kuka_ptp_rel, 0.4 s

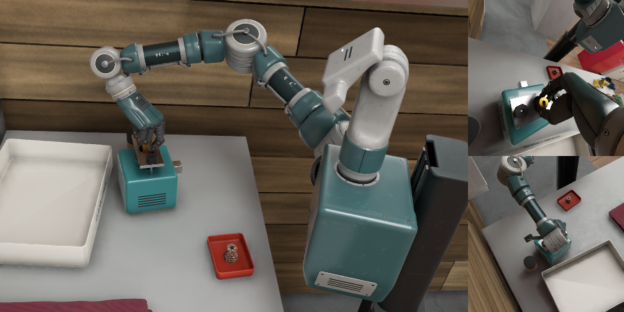R joints 113 39 -125 68 -43 109 38, 517 -256 170, 0 0 -100, -97 26 0, 16, tips 13 27 124, 24 58 126, 6 57 124, -10 42 56, -22 42 51. Torso joints 622. Base. Camera 183 781 953, 9 -80 -59, -98 -19 11

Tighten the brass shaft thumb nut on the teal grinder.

PTP_REL {A1 3.79, A2 11.58, A3 -1.11, A4 8.25, A5 8.05, A6 -21.35, A7 36.98}
GRIP(1.3)
SET_index({index_x 0.0, index_y -0.4, index_z -1.0})
SET_ring({ring_x -0.9, ring_y 0.8, ring_z -0.9})
